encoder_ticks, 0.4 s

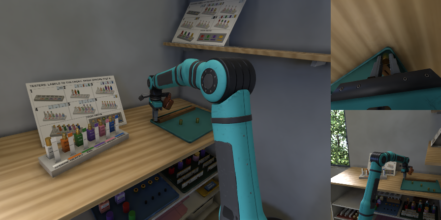R joints -3 18 91 0 71 91, 823 42 30, 0 0 -100, 100 4 0, 19. Camera -93 339 488, 86 -34 -38, -35 -94 5
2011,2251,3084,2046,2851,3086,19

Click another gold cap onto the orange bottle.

2011,2247,3073,2046,2867,3086,0
